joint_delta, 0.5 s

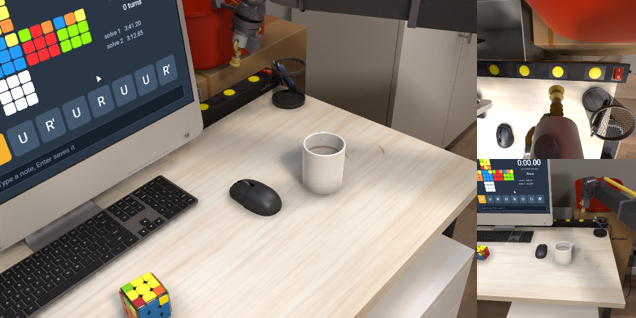R joints -25 92 191 191 0 -74 12, 883 391 120, 28 12 -95, 24 -97 -6, 40. Torso joints 519. Camera 51 1211 698, 58 -57 -59, -72 -69 -5

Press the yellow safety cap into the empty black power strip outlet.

R499509488488498535501500
